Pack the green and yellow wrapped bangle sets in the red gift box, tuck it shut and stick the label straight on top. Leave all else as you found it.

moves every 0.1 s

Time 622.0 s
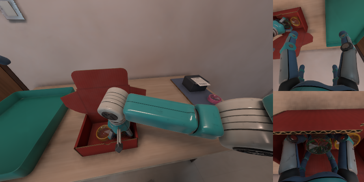C538 R483597309496597524420483558064t500462623i540500623m500539623r461500623e555542280 L418520289500588547430533437126t500573623i573500623m500427623r427500623e369498217 E477538

R500506500t500502500i496500500m500497500r503500500
Rt500499500i501500500m500501500r499500500
Rt500498500i502500500m500502500r498500500
Rt500497500i503500500m500503500r497500500
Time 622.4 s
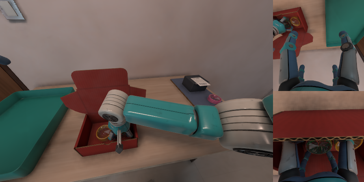C538 R483598309496597524420483558068t500460623i542500623m500541623r459500623e555542279 L418520289500588547430533437126t500573623i573500623m500427623r427500623e369498217 E477538

Rt500496500i504500500m500504500r496500500
Rt500495500i504500500m500504500r495500500
Rt500496500
Rt500497500r498500500
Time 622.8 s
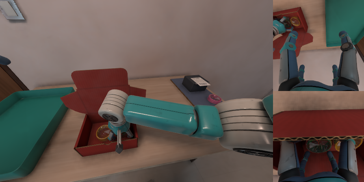C538 R483598309496597524420483558076t500455623i545500623m500545623r455500623e555542279 L418520289500588547430533437126t500573623i573500623m500427623r427500623e369498217 E477538

hold
hold
hold
R500490499 L501499501500503500500t500492500i491500500m500509500r509500500
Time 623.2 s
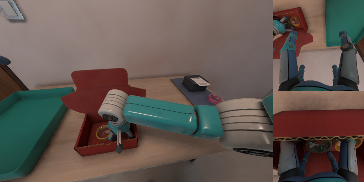C538 R483598309496597524420483558077t500454623i546500623m500545623r455500623e555542279 L418521289500588547429533437126t500572623i573500623m500428623r428500623e369498217 E477538

R500480499 L501500503499507500500t500488500i488500500m500512500r512500500
R500470500 L502500505499510501500t500489500i489500500m500511500r511500500
R501462500 L503500506499513502500t500491499i490500499m500510499r510500499
R501459499 L503500507499515501500t500494500i489500500m500511500r511500500
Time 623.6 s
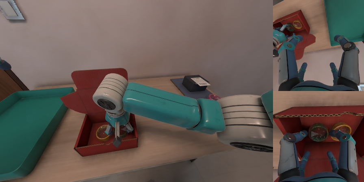C538 R483584309496597524420482558077t500454623i546500623m500545623r455500623e555541281 L419521292506589545419531450103t500558623i558500623m500442623r442500623e369498217 E477538

R503459499500499500500t500504500i496500500m500496500r504500500 L503500507498515501500t500495500i489500500m500511500r511500500
R507458498501494500500t500512500i488500500m500488500r512500500 L503501507498515501500t500495500i488500500m500512500r512500500
R513459498501490500500t500512500e510493516 L503501507499515501500t500494500i488500500m500512500r512500500
R518465497501485500500t500512500i488500500m500488500r512500500e516494516 L503500507499515501500t500492500i488500500m500512500r512500500
